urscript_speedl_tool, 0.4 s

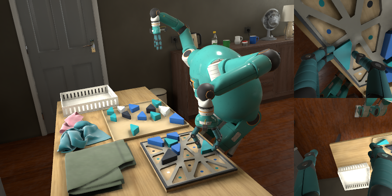R 54 267 1913, 0 100 0, 16 0 -99, 126, tips 0 -75 146, 12 74 147, -12 74 147. L 201 557 941, 0 100 0, -94 0 34, 43, tips 0 31 145, 12 -28 146, -12 -31 146. Base. Camera 1361, -3 33 94, 100 9 0

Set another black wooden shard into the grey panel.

speedl(in_tool([0.000, 0.000, 0.000, 0.00, 0.00, 0.00]), a=5) # right
rq_move(0) # right
set_thumb([0.000, 0.000, 0.000]) # right
set_index([0.000, 0.000, 0.000]) # right
set_middle([0.000, 0.000, 0.000]) # right
speedl(in_tool([-0.059, 0.074, -0.069, 0.00, 0.00, 0.20]), a=5) # left
rq_move(82) # left
set_thumb([0.000, 0.050, 0.000]) # left
set_index([0.000, -0.053, 0.000]) # left
set_middle([0.000, -0.047, 0.000]) # left
set_base([0.000, 0.000, 0.000])
